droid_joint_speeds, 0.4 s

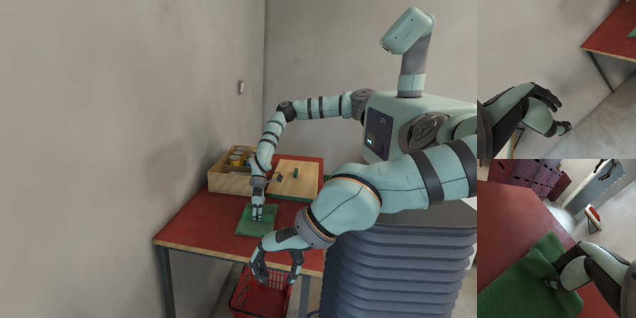R joints 80 38 -102 90 106 -25 -18, 441 -16 19, 1 0 -100, 15 99 0, 5, tips 12 24 104, 18 42 105, 3 42 105. L joints 39 115 -56 112 116 -33 6, 406 470 210, 0 0 -100, -98 20 0, 30, tips 13 -18 105, 18 -60 105, 3 -60 105. Torso joints 317. Base. Camera 442 850 564, 8 -94 -34, -100 -8 0

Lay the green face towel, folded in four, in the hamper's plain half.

[0.24, 0.18, 0.03, 0.27, 0.05, -0.12, 0.22, 1.00, 0.002, 0.004, -0.002, -0.001, -0.003, -0.002, 0.002, -0.004, 0.000, 0.00, 0.01, -0.01, 0.01, 0.01, 0.01, -0.01, 0.63, 0.000, 0.000, 0.000, 0.000, 0.000, 0.000, 0.000, 0.000, 0.000, 0.000, 0.000, 0.000, 0.000]
